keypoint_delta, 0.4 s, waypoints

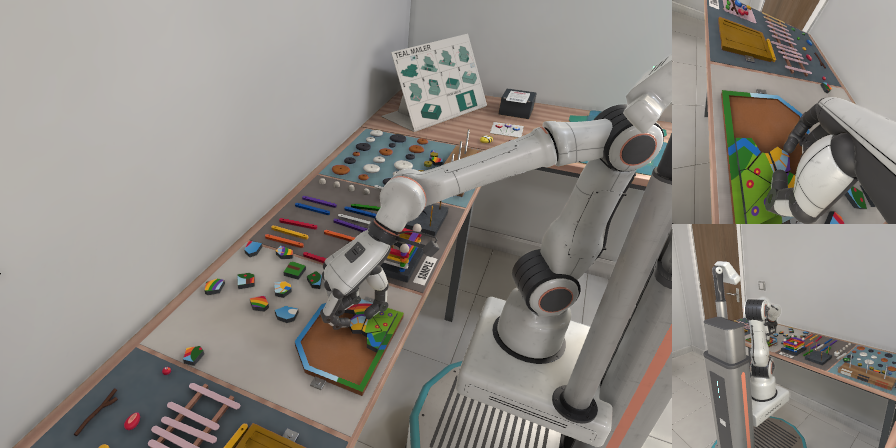R 35 769 743, 7 100 -4, -91 4 -41, 19, tips 25 39 155, 24 93 156, 9 64 89, -15 61 80, -31 59 73. Camera 787, -1 57 82, 100 1 0

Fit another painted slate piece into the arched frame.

R501501500504499502496500498t500497500i499504500m500500502r500499501l501499502
